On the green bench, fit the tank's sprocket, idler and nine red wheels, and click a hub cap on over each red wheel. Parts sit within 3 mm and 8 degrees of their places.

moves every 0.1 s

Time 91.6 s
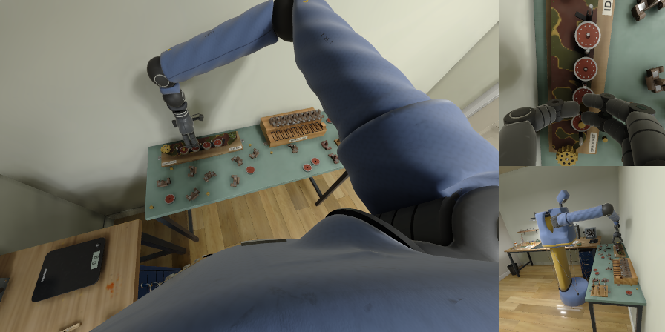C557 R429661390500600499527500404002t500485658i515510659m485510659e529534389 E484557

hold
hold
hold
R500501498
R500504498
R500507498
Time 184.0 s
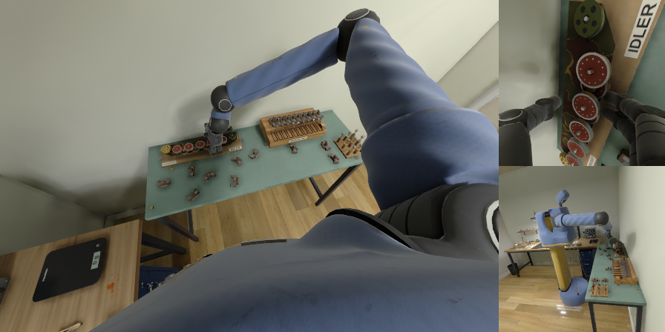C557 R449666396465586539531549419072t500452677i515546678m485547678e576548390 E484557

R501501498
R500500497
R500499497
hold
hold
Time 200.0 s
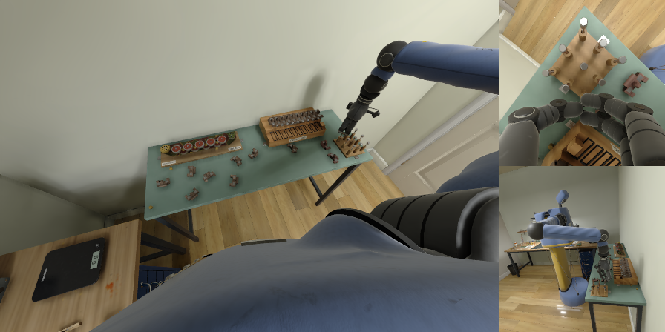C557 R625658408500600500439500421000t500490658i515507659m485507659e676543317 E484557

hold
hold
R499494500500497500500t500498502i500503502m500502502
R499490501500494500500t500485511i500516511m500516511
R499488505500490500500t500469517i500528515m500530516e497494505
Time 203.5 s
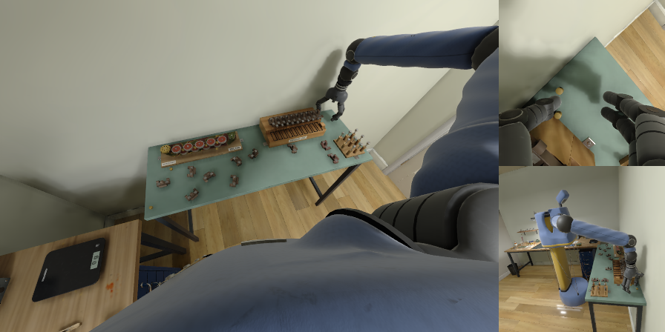C557 R618671455499600505586504450072t500452677i515546678m485546678e648541354 E484557

hold
hold
hold
R500501503
R502505508499500500500
R501506508
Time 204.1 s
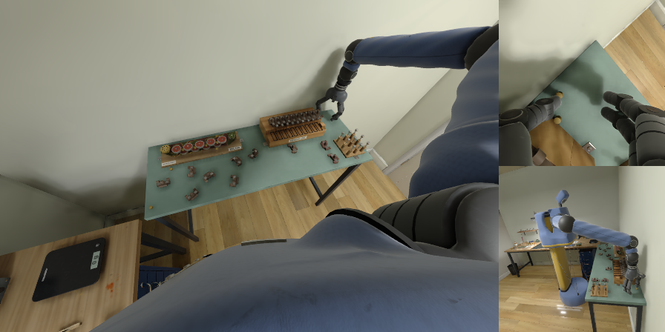C557 R618673457498600504586503450072t500452677i515546678m485546678e646541356 E484557

R500505504499500499500
R500503501
R500502499
R502501497
R504501495499500499500
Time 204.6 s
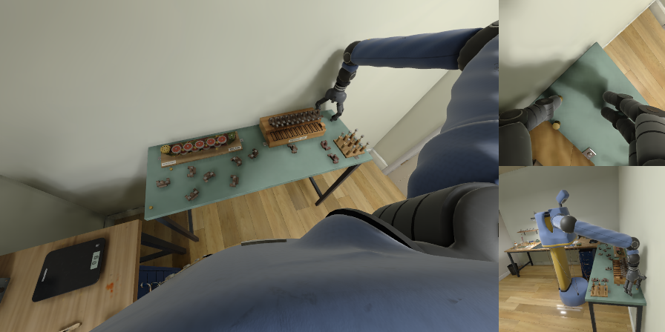C557 R619675458499600504586503450072t500452676i515546678m485546678e644543357 E484557

R507500492498500499500
R510500489
R514500487498500499500
R516500485
R517500485
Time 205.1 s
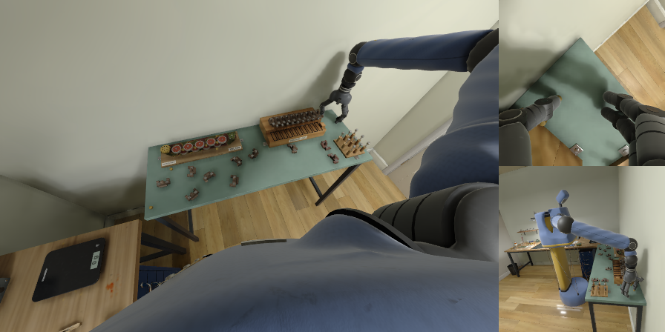C557 R625675453499600501586502450073t500451677i515546678m485546678e648542354 E484557

R517500485499500499500
R515500486t500502500
R513500488t500503500
R510500490
R507500493
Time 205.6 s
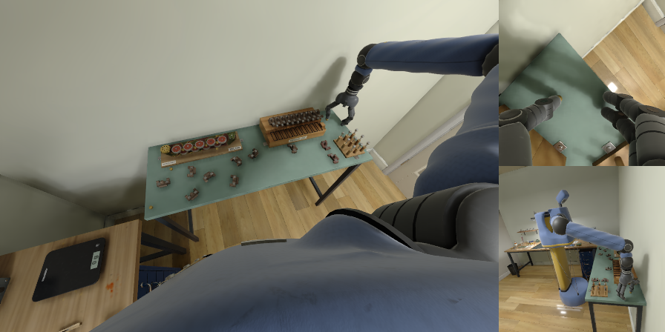C557 R632674448499600501586501450072t500452676i515546678m485546678e653542349 E484557

R503498495
R500496497
R496492498499502500500
R491488498498505501500
R486488498498509502500t500499500
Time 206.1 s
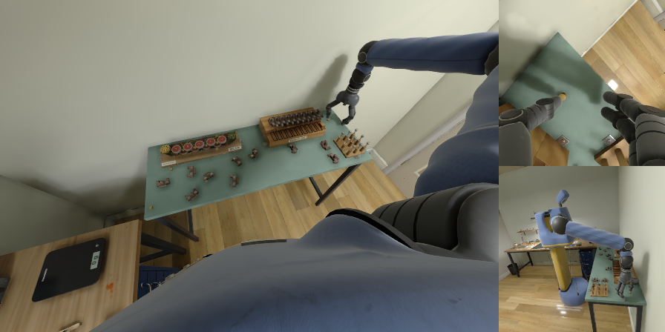C557 R630672447498600499584501445071t500453677i515546678m485546678e654542348 E484557

R481490499498512504500
R478493499497514505500
R476495498496516505500
R474497498496517505500e490504510
R475499498496516505500
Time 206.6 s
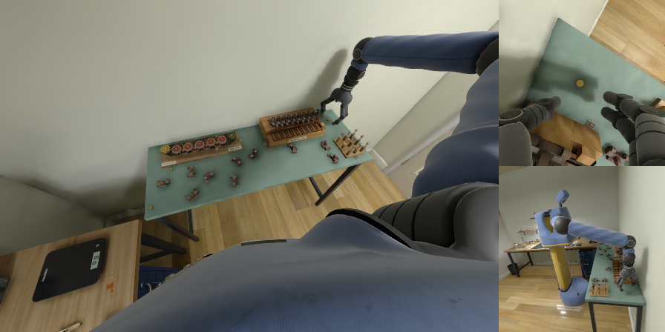C557 R618670446489599495565503424071t500452676i515546678m485546678e651543351 E484557

R477501499495514504500
R479502498495513504500
R483501499497511503500
R488501498498508502500
R492500498498505502500
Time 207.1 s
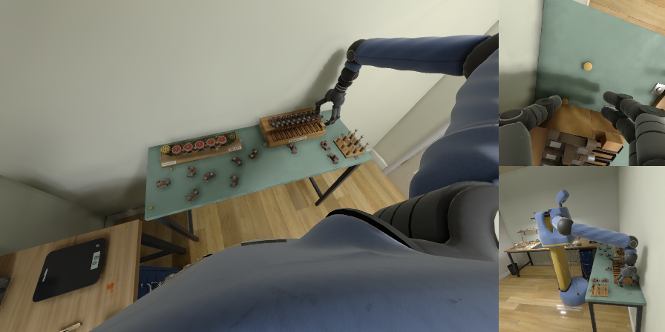C557 R609672446482598491548501412072t500452676i515546678m485546678e648546354 E484557

R496499498
R498498499500501501500
hold
hold
hold
R498501495499500499500
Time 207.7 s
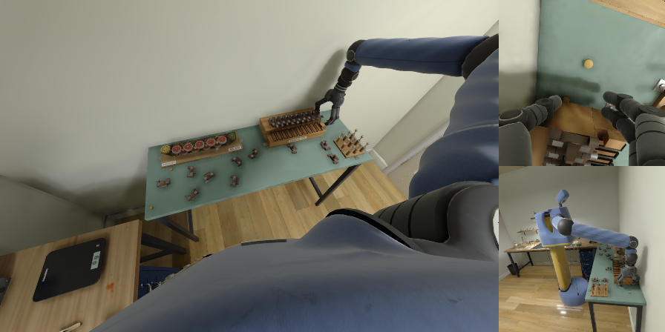C557 R608672446481598491547501412072t500452676i515546678m485546678e648546354 E484557

R497503491
R497504491
R498504492
R498504495
R499503497
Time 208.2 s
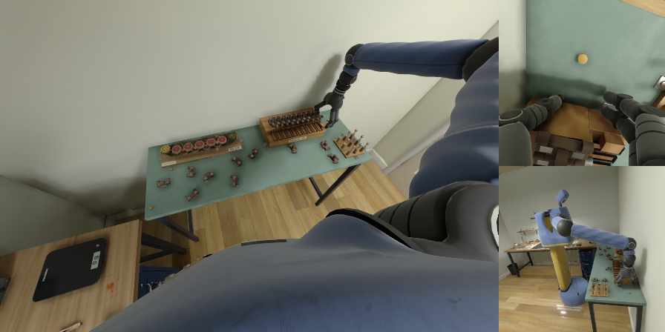C557 R607675443482598490547500411071t500453676i515546678m485546678e649547353 E484557

R500501498
R502501496
R505501494500500499500
R508500492500501497500
R510500490501503495500
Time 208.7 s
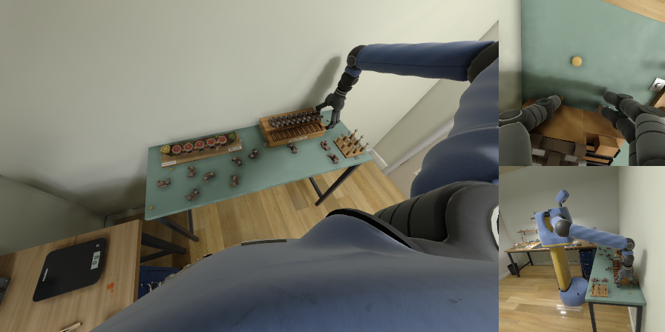C557 R610675442483598491546500411073t500451676i515546678m485546678e652547351 E484557

R511500489502505493500
R511500488502505492500
R509501488502505492500
R508501489503506492500
R508501490503505493500t500502501
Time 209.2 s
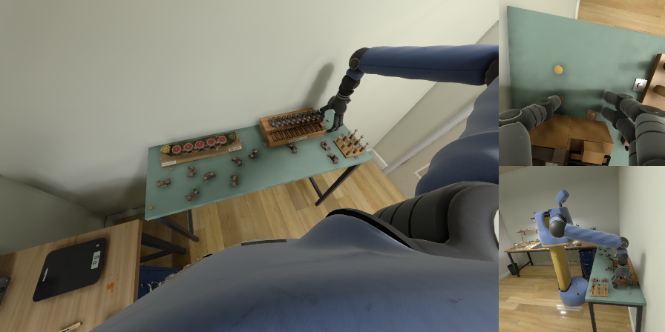C557 R615675437494600498538501407073t500451676i515546678m485546678e657547345 E484557

R506501492501504494500
R504501494500503496500
R502501497500501497500
hold
R500501498
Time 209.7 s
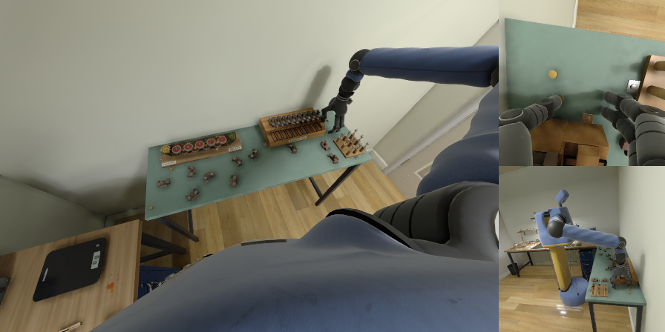C557 R617675436500600501534501406071t500453677i515546678m485546678e659547343 E484557

hold
hold
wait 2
R500497498
R500494499t500504494i500496494m500496494
R498495502t500508488i500488482m500489482
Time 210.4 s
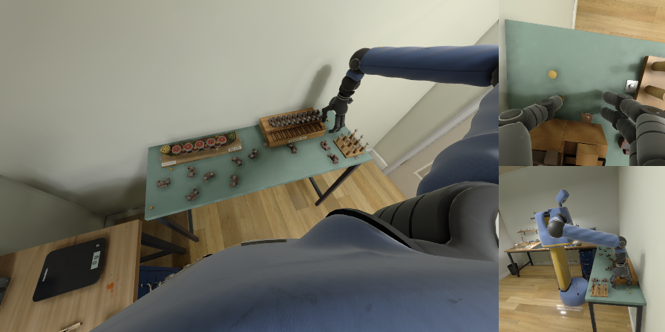C557 R617674435500600501534501406065t500456674i515543674m485542675e659546343 E484557

R497496504499501500500t500510483i500489484m500489483
R496497506499502500500t500510487i500490489m500490489e491498511
R496497507500502500500t500507493i500490497m500490497
R496497509500502499500t500504498i500489499m500488499
R496498509500502499500t500503500i500489500m500489500
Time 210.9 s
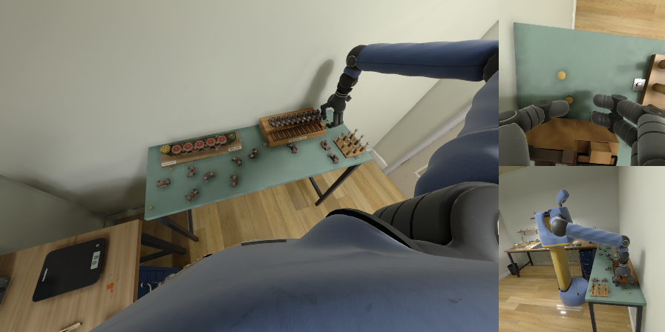C557 R615673440500600500531500405034t500468658i515524660m485524660e655545347 E484557

R496499509500502500500t500505500i500495500m500495500
R497499507500502500500t500508500i500496500m500497500
R497499506501502500500t500505500
R497499505t500504500
R498499504500501500500t500504500
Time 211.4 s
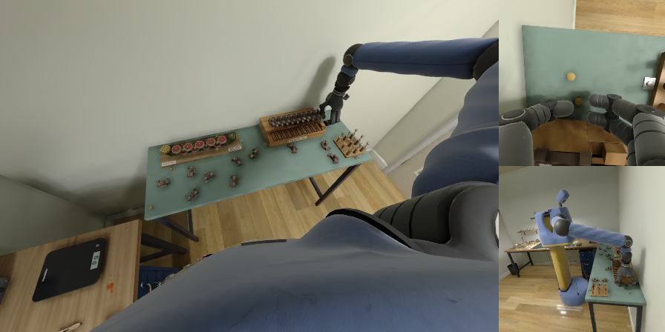C557 R614674444500600500528500404021t500476659i515519660m485519660e652546350 E484557

R497499503t500501500i500499500m500499500
R498500502t500501499i500498499m500498499
R499500501t500501500i500499500m500499500
R499499501t500502499m500499499
R499499500t500502501i500501501m500501501
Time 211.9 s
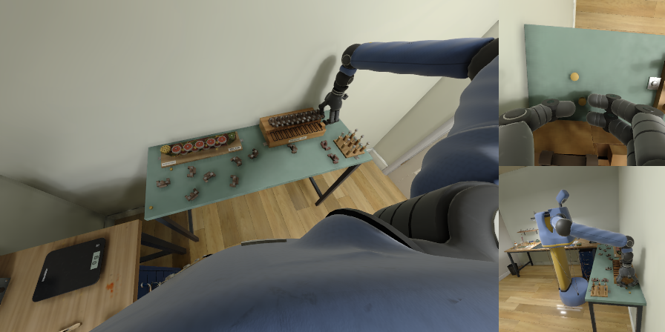C557 R613675445500600500528500404017t500479658i515518660m485518659e651546352 E484557

R499500500
Ri500501500
hold
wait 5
R498503498
R497508498
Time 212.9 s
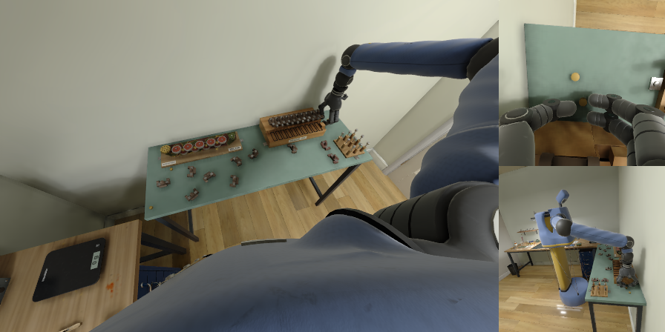C557 R613675446500600500528500404017t500480659i515519660m485519660e650546352 E484557

R498509499
R499508499
R499507498
R499505498t500505500i500496500m500495500
R499502499i500495500
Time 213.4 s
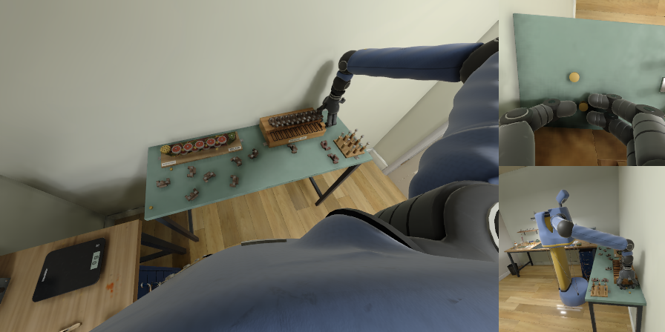C557 R613681445500600500528500404015t500481659i515518660m485518660e649549353 E484557

Rt500505500i500495500m500495500
R500500498t500503500i500495500m500495500
Rt500503500i500495500m500495500
Rt500503500i500495500m500495500
Rt500499500i500501500m500495500
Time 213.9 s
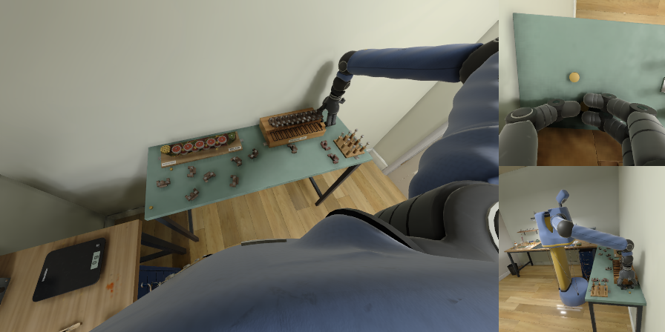C557 R613681446500600500528500404002t500487659i515511660m485510660e649549353 E484557

Rt500500499i500499499m500500499
hold
Rt500502499i500498499m500500499
Ri500498500m500499500
R499498499
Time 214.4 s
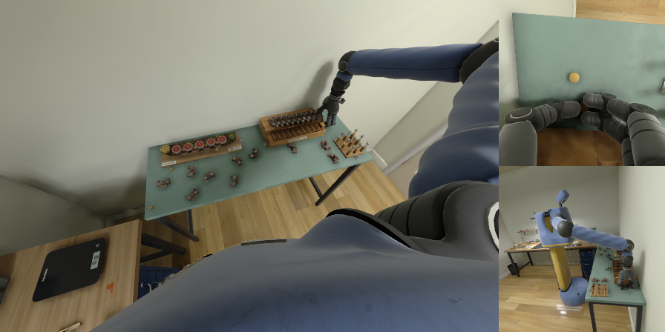C557 R613681446500600500528500404002t500486658i515511659m485509659e649549353 E484557

hold
R499497499
R500496498
R500495498
R499495499
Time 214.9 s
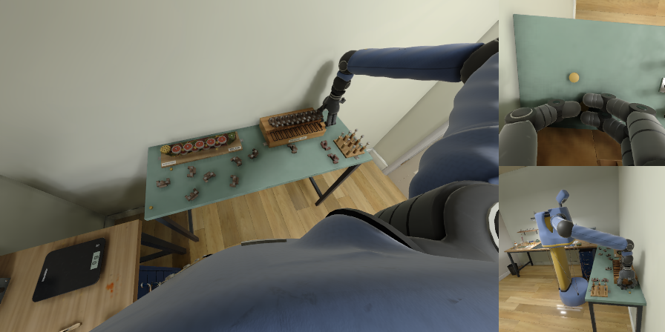C557 R613680445500600500528500404001t500487658i515511660m485509659e649549353 E484557

hold
hold
hold
R501489498
R502478496
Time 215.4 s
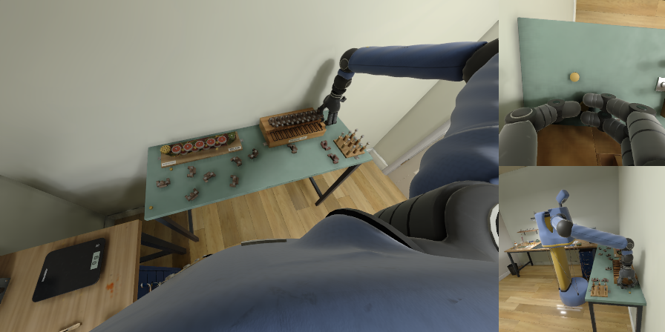C557 R613677445500600500528500404001t500487658i515511660m485509659e650548352 E484557

R504466491
R505459483500501500500
R506460470e521484477
R504466459
R495476453
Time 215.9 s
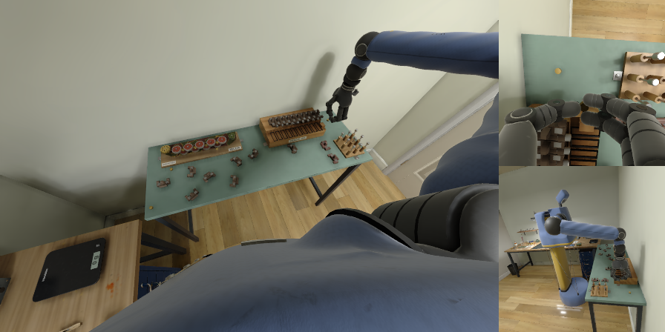C557 R616660434500600501527501404001t500487658i515511660m485509659e661541340 E484557

R485485450
R473493453
R464498459
R456501465
R451503470e491498512
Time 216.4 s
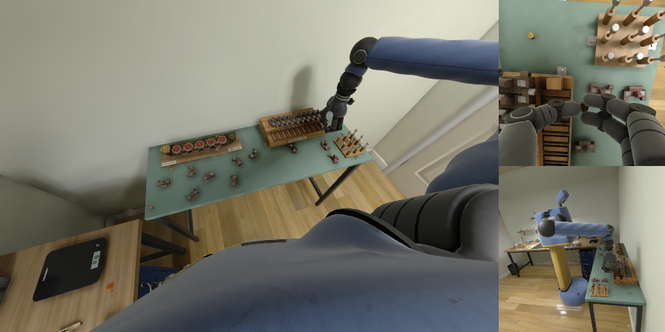C557 R598657410501600501527501404001t500487658i515511660m485509659e668542332 E484557

R448503475
R447502478
R447501481
R447501483e478498526
R446500485e475496528
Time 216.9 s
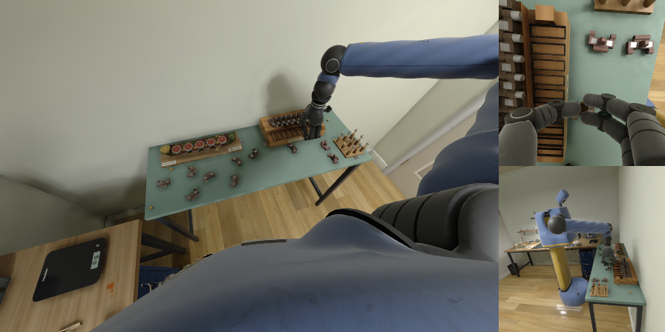C557 R570659400501600500527500404001t500487658i515511660m485509659e658540344 E484557

R446499486e472498529
R444499486e468498531
R445500487
R446500487
R445499487
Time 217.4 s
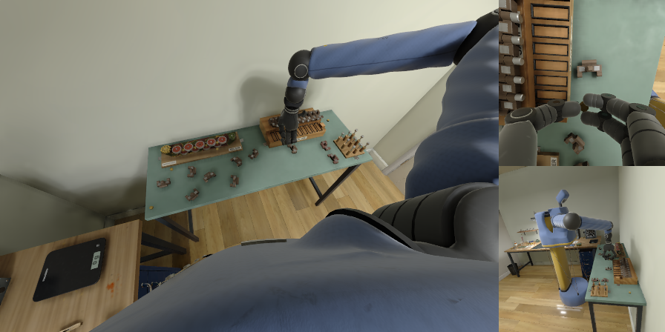C557 R541659393501600500527500404001t500487658i515511660m485509659e640540361 E484557

R444498489e456490530
R445499489e453482529
R444497490e451487527
R445497491e453497524
R445498492e452501522
